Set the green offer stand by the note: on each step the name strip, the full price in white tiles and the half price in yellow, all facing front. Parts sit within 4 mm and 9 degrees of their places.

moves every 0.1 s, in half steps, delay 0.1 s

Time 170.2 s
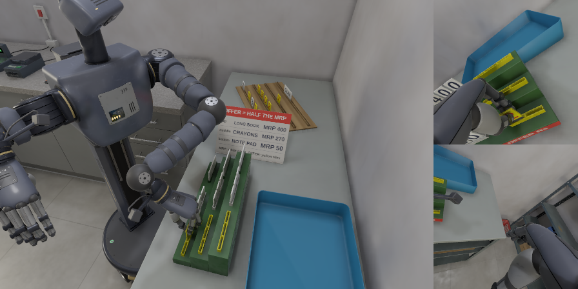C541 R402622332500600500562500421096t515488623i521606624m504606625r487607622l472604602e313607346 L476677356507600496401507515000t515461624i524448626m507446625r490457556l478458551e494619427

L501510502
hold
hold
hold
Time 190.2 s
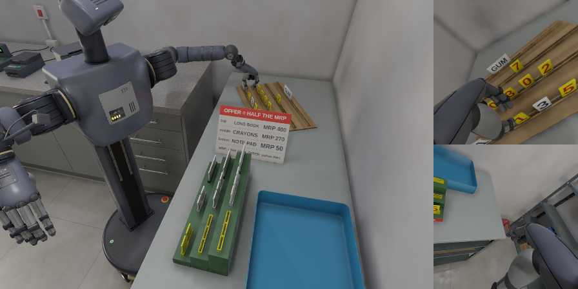C541 R402622332500600500562500421096t515488623i521606624m504606625r487607622l472604602e313607346 L542675568502600500402502482015t515468624i524438625m507437625r490459566l479461560e437630570

hold
hold
L502518499
L503536497
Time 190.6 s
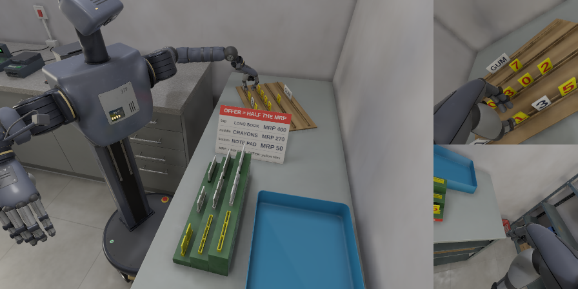C541 R402622332500600500562500421096t515488623i521606624m504606625r487607622l472604602e313607346 L542675568502600500402502482015t515468624i524438625m507437625r490459566l479461560e437630570

L502542499e503500500
L502536499t500496500i500504500m500504500e502484506
L500522500e504476507
L497510500t500496500i500505500m500504500e502478506
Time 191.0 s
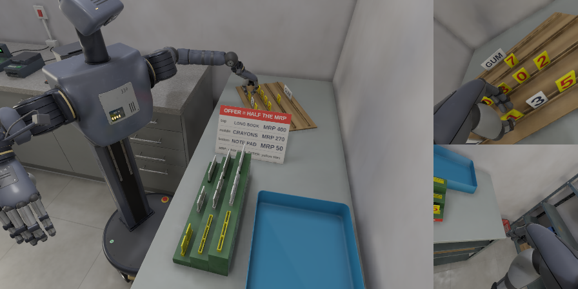C541 R402622332500600500562500421096t515488623i521606624m504606625r487607622l472604602e313607346 L543683568502600500402502482014t515468624i524439625m507438625r490459566l479461560e438630570

Lt500496500i500505500m500505500
Lt500496500i500505500
Lt500496500i500505500m500505500
Lt500501500i499501500m500505500
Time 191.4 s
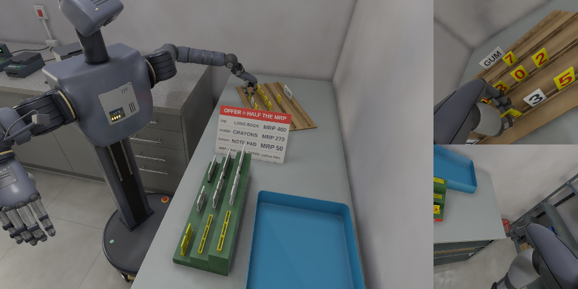C541 R402622332500600500562500421096t515488623i521606624m504606625r487607622l472604602e313607346 L542685568502600500402502482003t515463624i524445626m507444625r490459566l479461560e438627571

L500498500t500496499i499502499m499501499
L500482500t501490496i499504498m499502498r500500498l500499498
L500460500t501484494i499506497m499504497r500500497l501500497
L500430497i498507497m500505497r500500497l501499497
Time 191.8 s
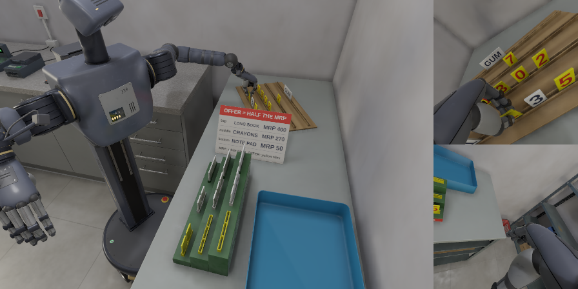C541 R402622332500600500562500421096t515488623i521606624m504606625r487607622l472604602e313607346 L542683568502600500402502482001t515462624i524447625m506446625r490459565l478461559e438627571

L501406492500502500500m500506497r500500497l501499497e500470506
L499394483500504500500t502488496r500500497e504472505
L500394472500506500500r500500497l500500498e507472505
L499402452500506500500r500499497l500500498
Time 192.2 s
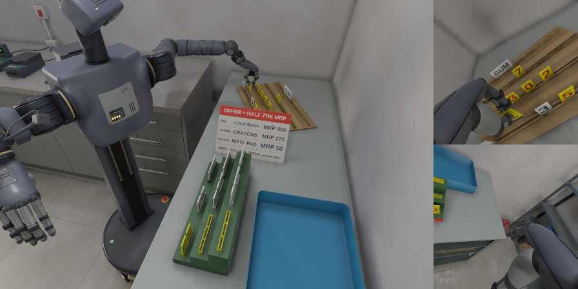C541 R402622332500600500562500421096t515488623i521606624m504606625r487607622l472604602e313607346 L542665566502600500401502483000t515461624i524447625m507446625r490459561l479460555e438621572

L496416430500506500500
L495442410500506500500r500499497l500499498
L494464396500506500500e528486502
L493476389500504500500e540492501
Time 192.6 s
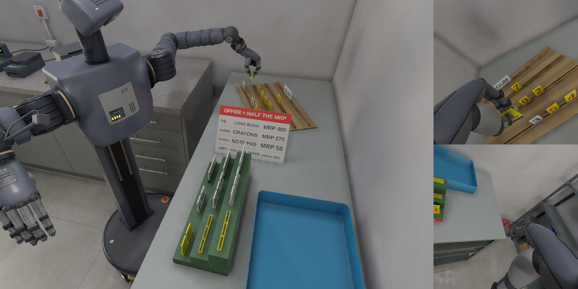C541 R402622332500600500562500421096t515488623i521606624m504606625r487607622l472604602e313607346 L542647552503600500401503487000t515461624i524447625m507446625r490458558l479460553e441615573

L493478389500504500500r499499499l500499499e545494501
L493480389500506500500
L490480388500506500500
L489482387498506501500
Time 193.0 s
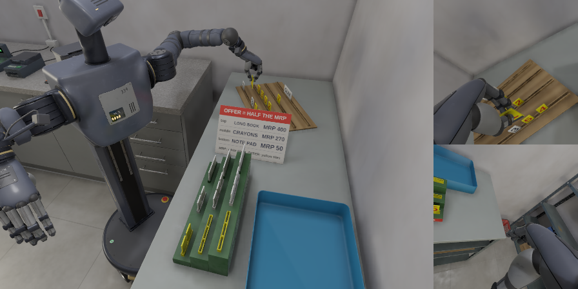C541 R402622332500600500562500421096t515488623i521606624m504606625r487607622l472604602e313607346 L540643529503600501400503491000t515461624i524447625m507446625r490458556l478458551e450612573

L486484387497506500500e582488483
L486486387499506498500e593492477
L484486388500506500500e604490468
L484488388500506500500e612490456
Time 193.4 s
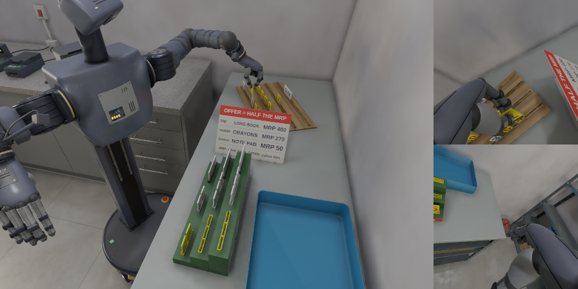C541 R402622332500600500562500421096t515488623i521606624m504606625r487607622l472604602e313607346 L537639505504600500400504495000t515461624i524447625m507446625r489458556l478458551e467609570

L483488386500506500500
L480490386500506500500
L479494387500506500500
L477494389
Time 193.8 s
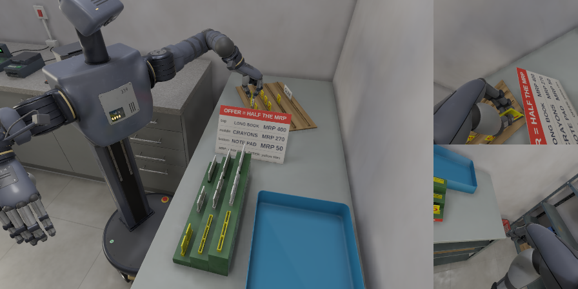C541 R402622332500600500562500421096t515488623i521606624m504606625r487607622l472604602e313607346 L533636481504600500400504499000t515461624i524447625m507446625r489458556l478458551e492607558

L474496388498504501500
L474498388498506501500
L472500388500508500500e575488377
L470500389499506498500e562484375
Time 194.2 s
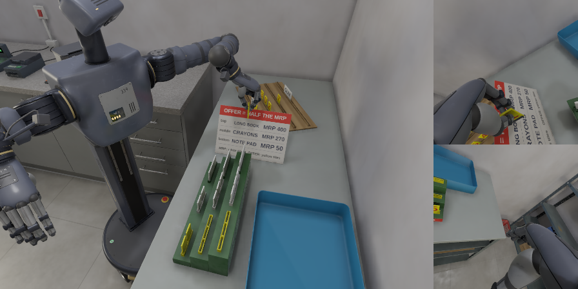C541 R402622332500600500562500421096t515488623i521606624m504606625r487607622l472604602e313607346 L528636457504600500400504503000t515461624i524447625m507446625r489458556l478458551e513606536

L469502388499506498500e548474374
L467506389500506500500e533456378
L466506391500506500500e519440382
L463508393499506498500e507436387
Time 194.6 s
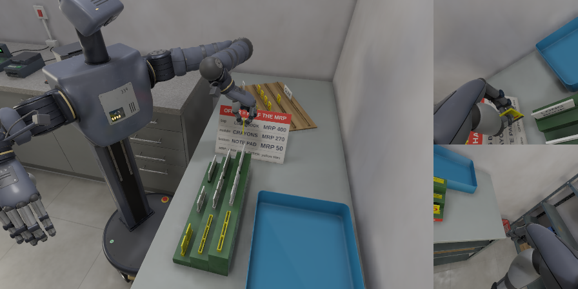C541 R402622332500600500562500421096t515488623i521606624m504606625r487607622l472604602e313607346 L521636433504600500400504507000t515461624i524447625m507446625r489458556l478458551e524600509

L461512394499506498500e493436383
L461512394499506498500e483436386
L459514396e479458387
L458516397500506500500e477486389
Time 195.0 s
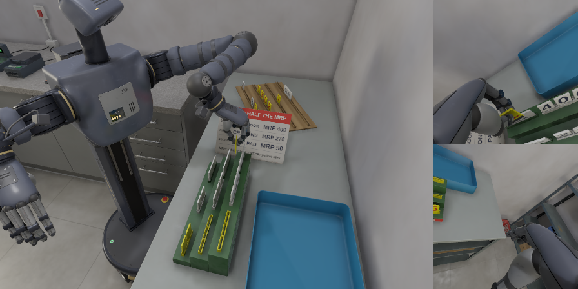C541 R402622332500600500562500421096t515488623i521606624m504606625r487607622l472604602e313607346 L513639410505600500401505511000t515461624i524447625m507446625r489458556l478458551e523586484

L456520398500506500500e474504391
L455520397497506500500e468510396
L454522398497506500500e461516397
L453526401499506498500e456518404
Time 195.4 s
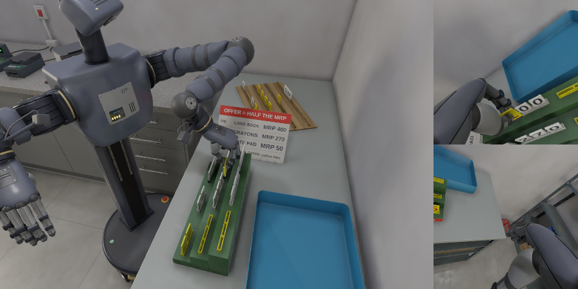C541 R402622332500600500562500421096t515488623i521606624m504606625r487607622l472604602e313607346 L504643388506600500401506515000t515461624i524447625m507446625r489458556l478458551e517585461

L456534404499506498500t501488496i499506498m499507497r500499500e453522409
L462554417497506500500
L471574438497506500500
L485578463
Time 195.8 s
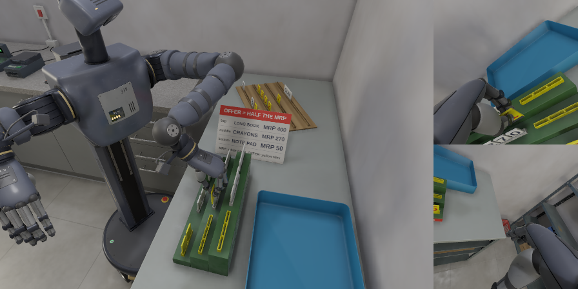C541 R402622332500600500562500421096t515488623i521606624m504606625r487607622l472604602e313607346 L494651368506600499402506519000t515461624i524447625m506446625r490457556l478458551e507590441

L496564485
L499538498
hold
hold
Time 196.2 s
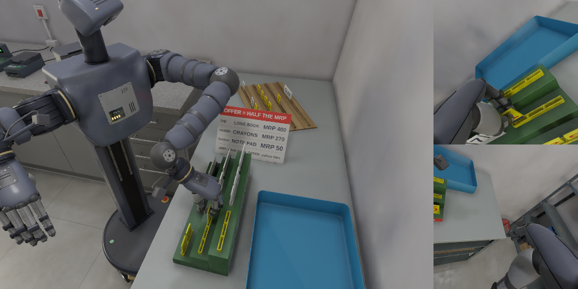C541 R402622332500600500562500421096t515488623i521606624m504606625r487607622l472604602e313607346 L492664362506600498402506520000t515461624i524447625m506446625r490457556l478458551e505598436

hold
hold
L503502500500502500500
L501504502498504501500
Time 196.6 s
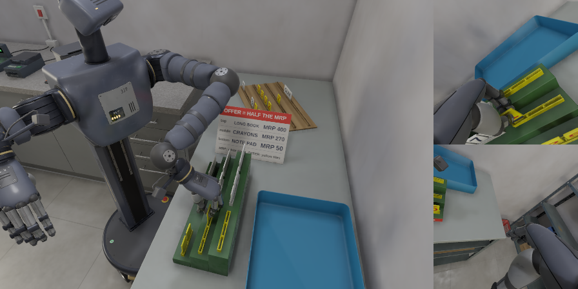C541 R402622332500600500562500421096t515488623i521606624m504606625r487607622l472604602e313607346 L492664363506600498402507520000t515461624i524447625m506446625r490457556l478458551e505599436

L501508502
L500510500
L500512500
L498512501
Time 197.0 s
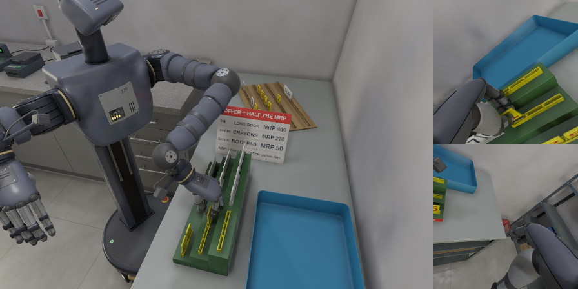C541 R402622332500600500562500421096t515488623i521606624m504606625r487607622l472604602e313607346 L492666363506600497403506522000t515461624i524447625m506446625r490457556l478458551e506599437

L498512501
L500510500
L500506500
hold
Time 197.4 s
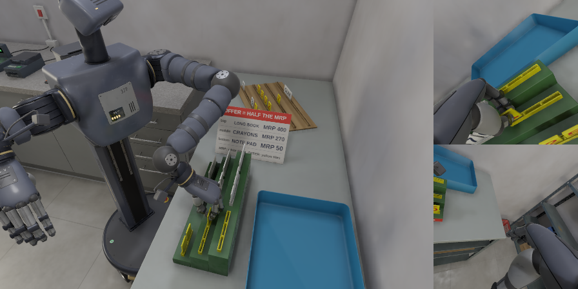C541 R402622332500600500562500421096t515488623i521606624m504606625r487607622l472604602e313607346 L492668363506600497403506522000t515461624i524447625m506446625r490457556l478458551e505601436

hold
L500502500t501490496i499505498m499505497
L500504500t500496499i500502499m500502499
Lt500501500i500499500m500499500
Lt500502500i500498500m500498500
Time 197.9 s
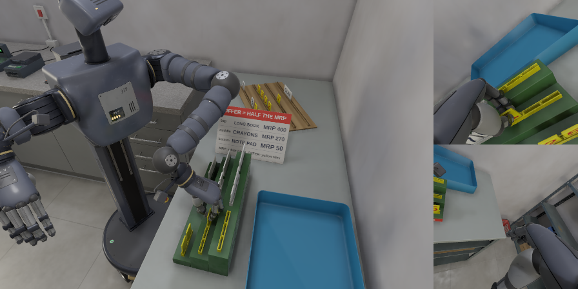C541 R402622332500600500562500421096t515488623i521606624m504606625r487607622l472604602e313607346 L492669363506600497403506522000t515461624i524447625m506446625r490457556l478458551e505601436

Lt500503500i500497500m500497500
Lt500504500i500496500m500496500
Lt500505500i500494500m500494500r500500503l500500502
L501500502r500502506l501502505
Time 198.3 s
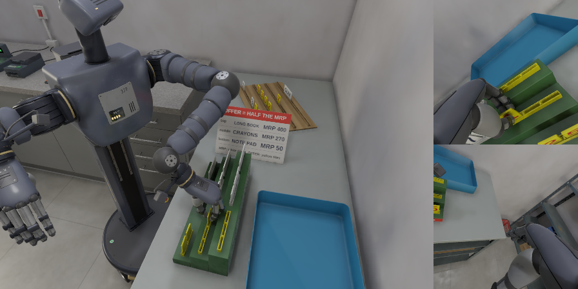C541 R402622332500600500562500421096t515488623i521606624m504606625r487607622l472604602e313607346 L492669363506600497403506522007t515465624i524443625m506442625r490457556l478458551e505601436

L501496502r500501504l501503504
L500472500r500503504l501502504
L501442504i499499500r500502504l500500503
L508418519500498500500
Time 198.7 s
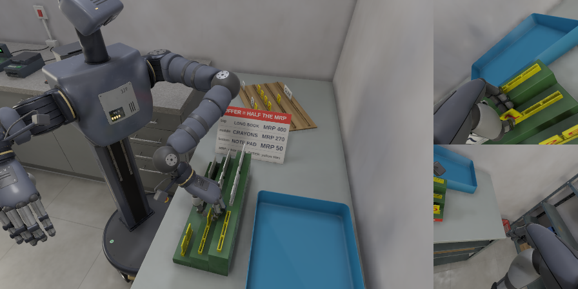C541 R402622332500600500562500421096t515488623i521606624m504606625r487607622l472604602e313607346 L492667363506600497403506522015t515468624i524439625m506438625r490459562l479461556e506600437

L518412543501496502500l500500502
L529428569501494502500r500499502
L540452592501494502500e544466581
L545472603501494502500e546474592
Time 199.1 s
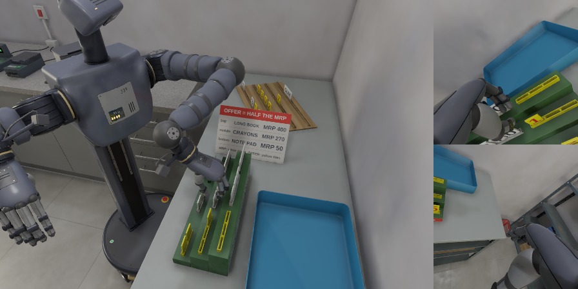C541 R402622332500600500562500421096t515488623i521606624m504606625r487607622l472604602e313607346 L495650371505600498402506519015t515468624i523438625m506438625r490460565l478461559e511592445

L545480606501494502500e544484599
L545484606500494500500e538494601
L545486606502494499500e532496606
L543488607503494500500e525494614
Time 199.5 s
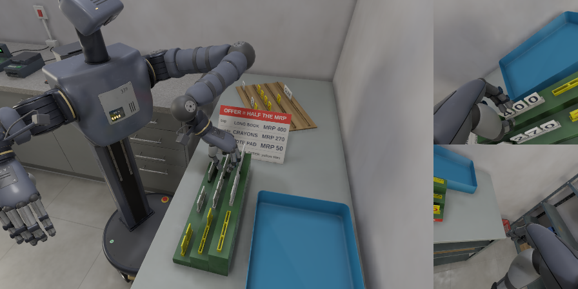C541 R402622332500600500562500421096t515488623i521606624m504606625r487607622l472604602e313607346 L505645393505600497401505515015t515468624i523438625m506438625r490459566l478461559e520588466

L543488607501494502500
L542490609501494502500
L542492609501494502500
L542494609501494502500
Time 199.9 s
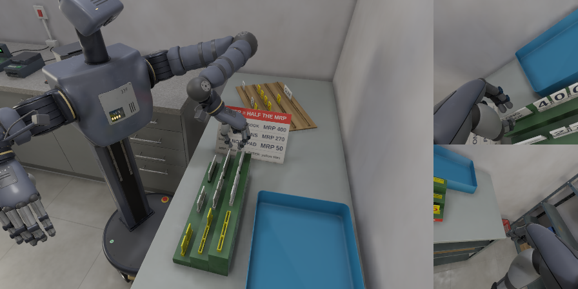C541 R402622332500600500562500421096t515488623i521606624m504606625r487607622l472604602e313607346 L514642416505600498401505511015t515468624i523438625m506438625r490459566l478461559e524589491

L540494607503494500500e480518626
L539494608503494500500e469522628
L539496608501494502500e458534627
L539500608500494500500e447544623
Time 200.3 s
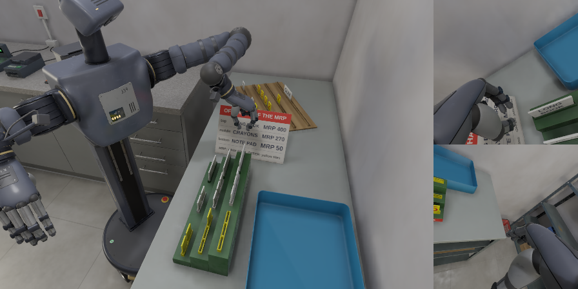C541 R402622332500600500562500421096t515488623i521606624m504606625r487607622l472604602e313607346 L523641439504600499400504507015t515468624i523438625m506438625r490459566l478461559e520593519

L537500610500494500500
L537502610500494500500
L537502610503494500500
L534504609503494500500
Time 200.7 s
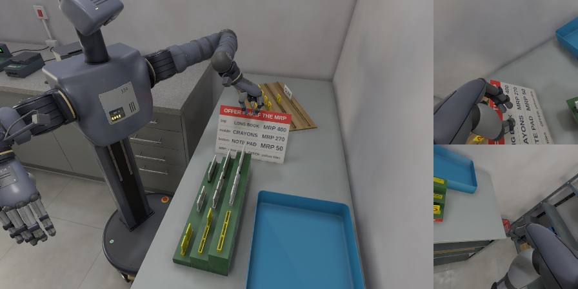C541 R402622332500600500562500421096t515488623i521606624m504606625r487607622l472604602e313607346 L531641462504600498400504503015t515468624i523438625m506438625r490459566l478461559e507604544

L534506609500494500500e409556571
L533510611500492500500e410560560
L533512611
L533512611500494500500
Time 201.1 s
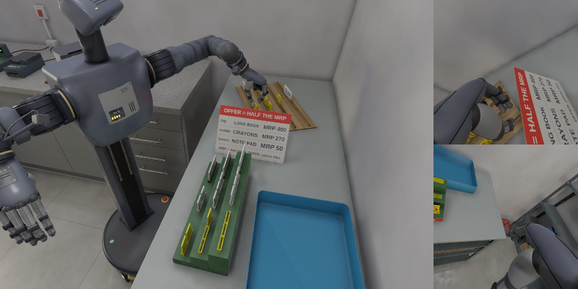C541 R402622332500600500562500421096t515488623i521606624m504606625r487607622l472604602e313607346 L539642486503600499400503498015t515468624i523438625m506438625r490459566l478461559e488616561

L533512611500494500500
L530516611503494500500e430528522
L529518609503494500500e438528516
L529520609500494500500e444526511
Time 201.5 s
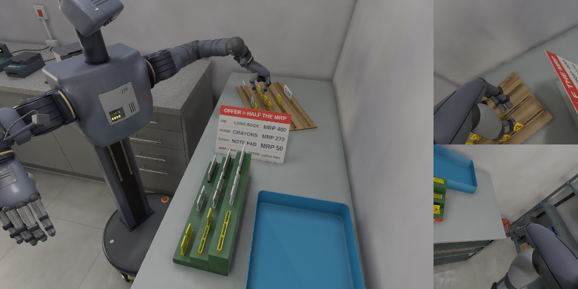C541 R402622332500600500562500421096t515488623i521606624m504606625r487607622l472604602e313607346 L546645510502600500400502494015t515468624i523438625m506438625r490459566l478461559e471623568

L527522610500494500500e450520508
L526524612502494499500e460514505
L526524609502494499500e467512504
L526526609500492500500e476510502
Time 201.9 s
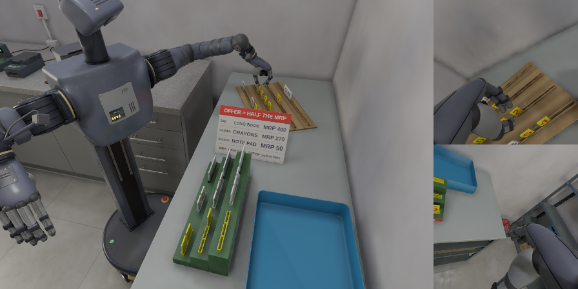C541 R402622332500600500562500421096t515488623i521606624m504606625r487607622l472604602e313607346 L552650533502600500401502490015t515468624i523438625m506438625r490459566l478461559e460628570

L524528610500492500500e484508500
L525532607500494500500e490504501
L524540603502494499500e494506500
L519560588502494499500e497512497
